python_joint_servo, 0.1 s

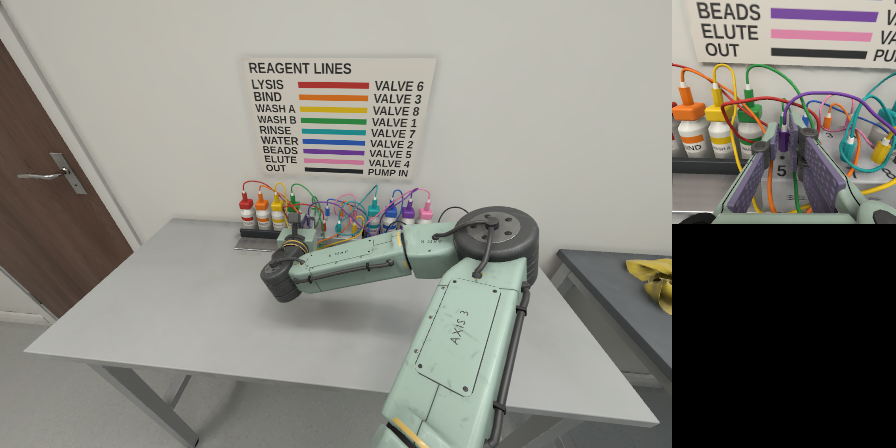R joints 37 108 -107 129 8 -86 -68, 814 145 966, 100 0 -10, 0 -100 3, 13. Torso joints 619. Base. Head 6 36. Camera 243 9 1365, 81 8 -58, 10 -100 0
arm.servo_j([0.649, 1.877, -1.872, 2.243, 0.141, -1.495, -1.182])
arm.gripper.move(0.013)
torso.move(0.619)
base.move(0.000, 0.000, 0.000)
head.move(0.100, 0.621)

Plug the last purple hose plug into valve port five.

arm.servo_j([0.642, 1.866, -1.888, 2.241, 0.125, -1.503, -1.179])
arm.gripper.move(0.000)
head.move(0.099, 0.623)
